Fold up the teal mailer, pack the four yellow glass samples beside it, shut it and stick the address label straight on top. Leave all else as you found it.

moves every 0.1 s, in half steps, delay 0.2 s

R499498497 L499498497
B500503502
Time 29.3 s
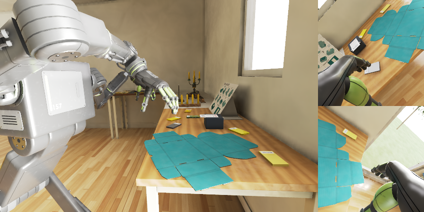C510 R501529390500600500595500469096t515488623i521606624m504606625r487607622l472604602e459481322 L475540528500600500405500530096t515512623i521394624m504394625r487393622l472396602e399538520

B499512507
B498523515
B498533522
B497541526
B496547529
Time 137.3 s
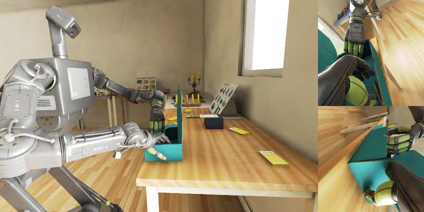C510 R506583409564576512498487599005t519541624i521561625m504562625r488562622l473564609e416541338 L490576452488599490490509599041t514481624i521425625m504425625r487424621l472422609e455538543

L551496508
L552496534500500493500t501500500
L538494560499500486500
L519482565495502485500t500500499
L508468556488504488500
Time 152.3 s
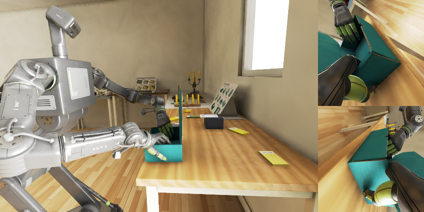C510 R506583408564576510499487599006t519540624i521560624m504561624r488561622l473563609e416540338 L509587467534594493508504600004t514462623i520444623m504443624r488442621l472441609e449537551

Lr500505498
L496498491490504501500
L497496493480506502500
L497496493477508503500l501503499
L497496493478508501500
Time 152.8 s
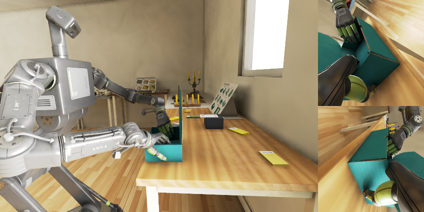C510 R506583408564576510499487599006t519540624i521560624m504561624r488561622l473563609e416540338 L508587467533593486511511599004t513462623i516444623m503443624r487443621l472441609e447538552

L498496492486504501500
hold
Li503518492l500503499
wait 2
L499496490498500485500t508466482i504515493m501507496r500504498l500503500e494498510
L499496490499498471500t507472488i504511496m501505498r500503499l499503500
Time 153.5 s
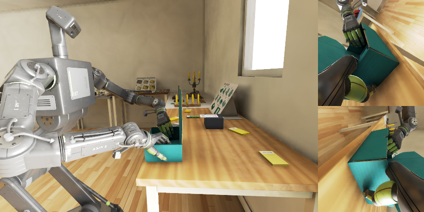C510 R506583408565576511499487599006t519540624i521560624m504561624r488561622l473563609e416540338 L508587467532592477514519597004t513462623i516444623m503443624r487442621l472440609e446540553

L499494490499496467500t505477491i503509497m501504498
L501496491500496465500t503480492i501506498m500503498r501503499l500502499
L502496492501498463500t501481493i500504498l501501499
L501500494502498466500t499483494i500503499m500502499r500502499
L501510494500498477500t495484494l500502500
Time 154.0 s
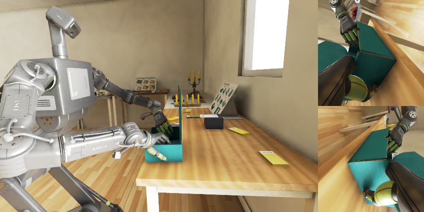C510 R506583408565575510499487599006t519540624i521560624m504561624r488560622l473563609e415541337 L509585467554581479516514598005t518463624i521443624m504442624r487442621l471440610e441540557

L500520493t494485494i500503499l500502500
L499526495i500502499
L499530495t498484495i499502499m500501500l501502499
Lt498484495
Lt498485495
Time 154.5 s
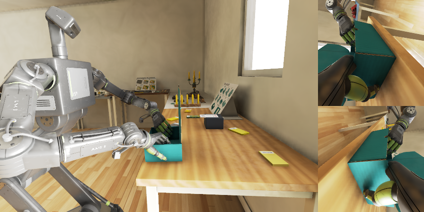C510 R506583408565575510499488599006t519540624i521560624m504561624r488560622l473563609e415541338 L510585467562576480516513598006t518464624i521443624m504442624r487442621l472440610e440540557

L499522497
L498516496
L498514496
Lr501501500
hold
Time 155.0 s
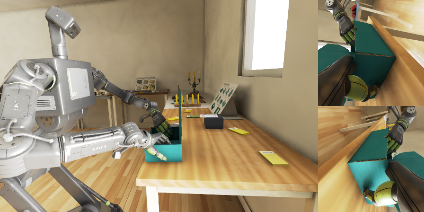C510 R506583408565575510499487599006t519540624i521560624m504561624r488560622l473563609e416541338 L510585467561577480516513598006t519464625i520443624m504442624r487442621l472440609e440540558

hold
R501510510t499506498i500498500m500499500r500499500 L499504495t499492498i500501500m500501500l500501500
R503500518497496493500t500499500i500499500m500499500r500499500 L498494492t499500500i500501500m500501500r499500500l499500500
R503494518500496493500t500498500i500502500m500502500r500502500l500502500 L499490490t500502500i500498500m500498500r499498500l500498500
R501490514t500498499i500506500m500505500r500505500l500505500 L500486493t499502499i500495500m500495500r499495500l500495500
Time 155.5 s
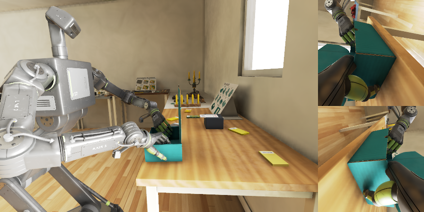C510 R506582409565575510498489599008t520537625i521559625m504560624r488560622l473563609e416541338 L510584466562576481516512598008t520466625i520443624m504443624r488442622l472441609e440540558

R498488508t499490499i500512500m500512500r500510500l500510500 L499484495t499507498i500487501m500488500r500490500l500490500
R497486505t497484499i500514501m500514501r500510500l500512500 L496484495t497513498i500484502m500485501r500485500l500484500
R498486503t495483498i500509501m500509501r500511500 L496486495t496513498i500488501r501489500l500488500
R497488501t496491500 L498488499t497508500r501492500l501492500
Rt498499500i500501500m500501500 Lt499501500
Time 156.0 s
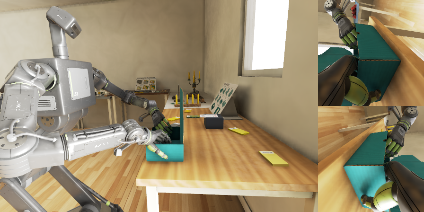C510 R506580411567573511496488599040t517519624i521574625m504574625r488572622l473576609e417541338 L510581465564574480517512598039t516481624i520427625m504427625r487427622l472425609e440540558

Lt500498501i501499500m500499500l500499500
hold
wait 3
L497496501
hold
L497498501
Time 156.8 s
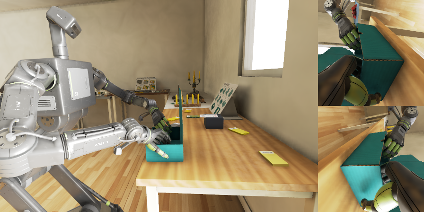C510 R506579411567573511496488599042t515518624i521575625m504575625r488576622l473577609e417540338 L510580465565574480517512598042t515482625i521425625m504425625r488424622l472423609e440540558

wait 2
R497482498500500512500 L501482503501502510500
R498466496503500523500 L503466507501504522500
R501460494505502526500 L506462506500504528500
R500466496503502525500 L504466505501504526500
R498476499502500515500 L501476503500502516500
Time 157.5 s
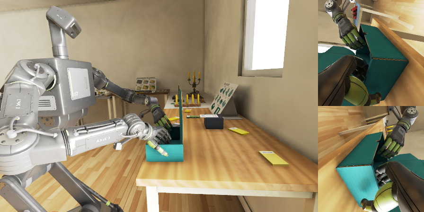C510 R506575411559580512498486599042t515518624i521575625m504575625r488576622l473577609e420537338 L510576466556580479517513598042t515482625i521425625m504425625r488424622l472423609e444536558

hold
L497498501
hold
Re505490499 L500498500
R500488500e505482499 L500488500e501488498
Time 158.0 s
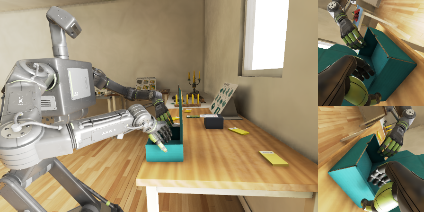C510 R506571410551585514500484599042t515518624i521575625m504575625r488576622l473577609e422536338 L510572466547585478517515597042t515482625i521425625m504425625r488424622l472423609e446534557

R498472499e502472501 L498472499e500472500
R497458501e502462501 L497458501e500460500
R497452501e502458501 L497452501e502456501
R498454499e502460501 L497454501e501458498
R498466499e501464503 L497466501e499464497
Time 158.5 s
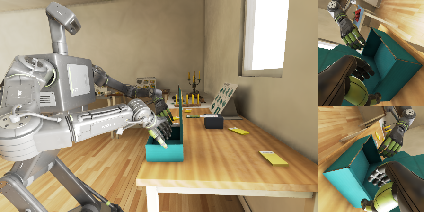C510 R506564410551585514499484599042t515518624i521575625m504575625r488576622l473577609e422527337 L511566466548585478517515597042t515482625i521425625m504425625r488424622l472423609e446526557

R497484501 L498482499
R497496501
hold
hold
hold
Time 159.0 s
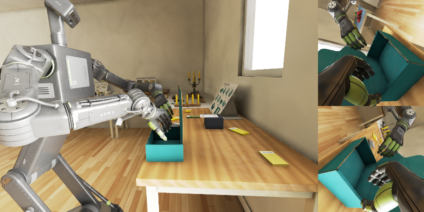C510 R506559410551585514500485599042t515518624i521575625m504575625r488576622l473577609e422522337 L511560466547585478517515597042t515482625i521425625m504425625r488424622l472423609e446522557

R486494508496514507500t500497500i500504500m500504500r500504500l499504500 L490494501504486505500t500503500i500496500m500496500r500497500l500496500
R474492517493530512500t500485500i500516500m500516500r500515500l500513500 L483492501507472511500t500515500i500484500m500484500r500485500l501488500
R467490520493534515500t500477500i500522500m500523500r500522499l500519497 L481488500508468514500t500523500i499479501m500478500r500479500l500481497
R468490518494534513500i500518500r500518499 L481488500508468514500i500482500m500482500r500482500
R470490519496534514500l500509496 L481490500506468513500l500491496
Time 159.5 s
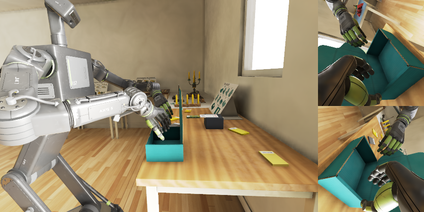C510 R502558412546588504514488598060t515510625i521585626m504585625r488585622l472587610e422521337 L508559467545589488503512599060t515490625i521415625m504416626r488415622l473413610e446521558

R470490519498534515500r500503500 L483490501505468515500r500496500
R471490517498534515500 L483490501505466515500m500499500
R471490517498536515500l499502499 L485488502503466514500
R471490517500534516500 L482490503501468514500
R471490517501534514500 L482490503502468515500
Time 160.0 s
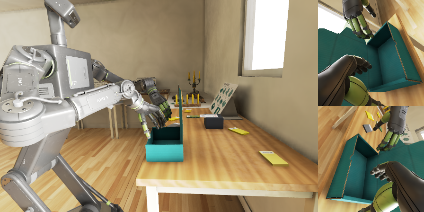C510 R493557417532594489546495589089t515495624i521598626m504599625r488599622l473597606e425524340 L503557468533594505471505596089t515505625i521402625m504402626r488401622l473403606e448522555

R471490517501534514500 L485492502502468515500l499498499
R469492516502534515500 L485490502500468516500
R469492516504534516500 L484490504498468515500
R470492515505534515500 L482490503498468515500
R472490516504532512500 L482492503498468515500
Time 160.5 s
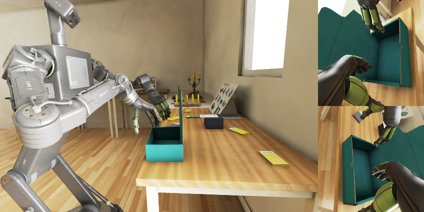C510 R485555421513598484572502569089t515495624i521598626m504599625r488599622l473597606e430528347 L499555470516598514443498582089t515505625i521402625m504402626r488401622l473404606e450524551

R470492515505532515500 L484492504496468514500
R470492515506534513500 L484492504495468516500
R470492515507534511500 L482490506495468516500
R470492515509532512500 L482490506494468513500
R472492511509530512500 L485492505493472512500
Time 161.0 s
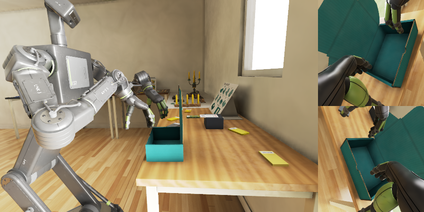C510 R476553426495599489590510543089t515495624i521598626m504599625r488599622l473597606e433533355 L494553471497599512421490560089t515505625i521402625m504402626r488401622l473404606e451525549

R481494507505518508500 L489494503496482507500
hold
L498498499
hold
hold
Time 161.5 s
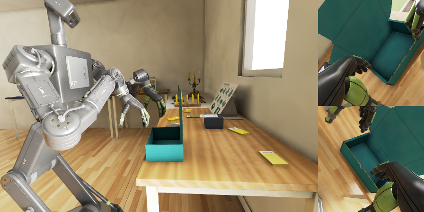C510 R471552428486599496595514527089t515495624i521598626m504599625r488599622l473597606e433535358 L491552472488599507412487546089t515505625i521402625m504402626r488401622l473404606e451526548

Re510472483 L498498499
Re521446466
Re524436463
R498500499e524436468
Re523436474
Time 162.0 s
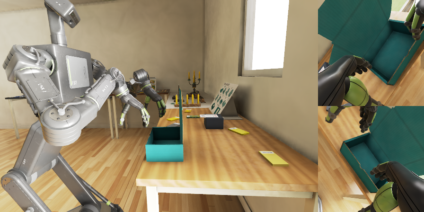C510 R472552428486599495595514527089t515495624i521598626m504599625r488599622l473597606e437525353 L491552471488599507412487546089t515505625i521402625m504402626r488401622l473404606e451526548

R497498498e521434477
Re519432481
R498498499e518430485
R498498499500502500500e518432490
Re516436496
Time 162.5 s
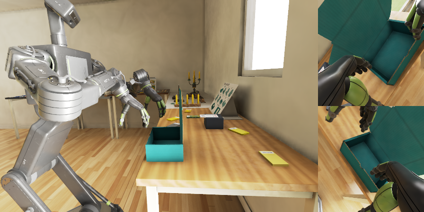C510 R471552428486599495595514528089t515495624i521598626m504599625r488599622l473597606e443507347 L491552471488599507412487546089t515505625i521402625m504402626r488401622l473404606e451526548

R498496499e513444498
Re507466500
R498498499
hold
hold
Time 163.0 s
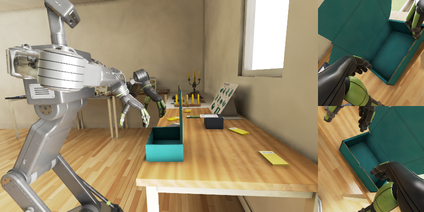C510 R471552428486599495595514527089t515495624i521598626m504599625r488599622l473597606e446495347 L491552471488599507412486546089t515505625i521402625m504402626r488401622l473404606e451526548

B501501501
B504505505
B509511509
B514517514
B518523519
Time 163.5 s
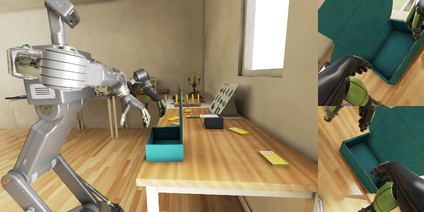C510 R473552431487599496595514528089t515495624i521598626m504599625r488599622l473597606e449495350 L492552474489599507412487545089t515505625i521402625m504402626r488401622l473404606e451526551

B522528524
B526533528
B529538532
B532542535
B534546538
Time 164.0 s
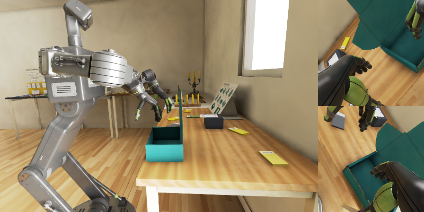C510 R490552456487599494592514537089t515495624i521598626m504599625r488599622l473597606e473495372 L504552501488599506408486536089t515505625i521402625m504402626r488401622l473404606e456526573

B537550541
B539551543
B541553545
B541555546
B541556546
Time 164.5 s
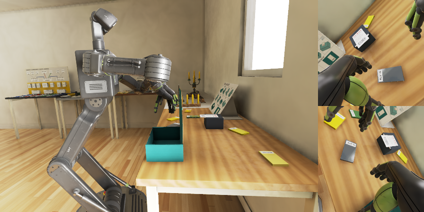C510 R511552500488599492584514552089t515495624i521598626m504599625r488599622l473597606e508495414 L518552547487599503403486521089t515505625i521402625m504402626r488401622l473404606e458526609

B542557547
B542556547
B542555546
B540553544
B538551542
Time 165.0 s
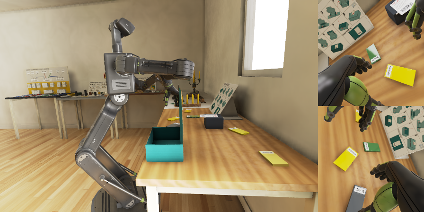C510 R525552552490599490574515566089t515495624i521598626m504599625r488599622l473597606e537495467 L524552599487599501401487503089t515505625i521402625m504402626r488401622l473404606e454526650

L497498498500500500500 B536548540
L497498498 B534544537
B531540534
L499496495 B528536530
B524531526
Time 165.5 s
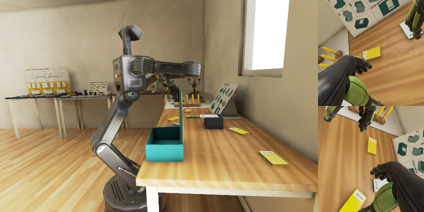C510 R530552597491599488563515576089t515495624i521598626m504599625r488599622l473597606e555495515 L521553643486599499402486488089t515505625i521402625m504402626r488401622l473404606e445526683

B520525522
B516520518
B511515512
B507509507
hold
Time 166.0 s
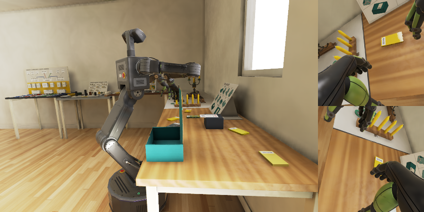C510 R530552620492599488557515581089t515495624i521598626m504599625r488599622l473597606e561495540 L518552666487599497403486481089t515505625i521402625m504402626r488401622l473404606e438526700

hold
hold
hold
hold
hold
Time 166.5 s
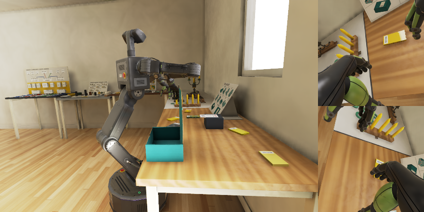C510 R530552621492599488557514581089t515495624i521598626m504599625r488599622l473597606e561495542 L517552667487599498403486480089t515505625i521402625m504402626r488401622l473404606e438526701

hold
hold
L503498495500502500500t500499500i500501500m500501500l499499500
L533506480501510498500t500497501i500502501r500503500
L563514466501518494500t500492501i499505501m500502500
